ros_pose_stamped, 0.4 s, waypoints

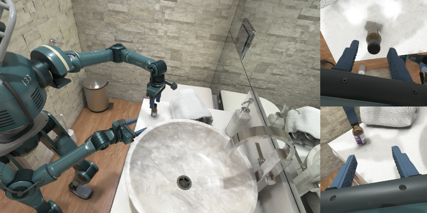R 433 300 920, 28 92 -26, 96 -30 -1, 64. L 432 445 954, 1 0 -100, 0 -100 0, 53. Camera 749 -205 1608, -29 67 -68, 87 48 9
right_pose: {position: {x: 0.4325, y: 0.3001, z: 0.9196}, orientation: {x: -0.640, y: -0.469, z: -0.488, w: 0.363}}
right_gripper: {position: 0.0638}
left_pose: {position: {x: 0.4320, y: 0.4453, z: 0.9544}, orientation: {x: 1.000, y: -0.002, z: 0.004, w: 0.002}}
left_gripper: {position: 0.0525}

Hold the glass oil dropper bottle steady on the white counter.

right_pose: {position: {x: 0.4325, y: 0.2999, z: 0.9197}, orientation: {x: -0.640, y: -0.469, z: -0.488, w: 0.364}}
left_pose: {position: {x: 0.4319, y: 0.4446, z: 0.9448}, orientation: {x: 1.000, y: -0.002, z: 0.005, w: 0.001}}
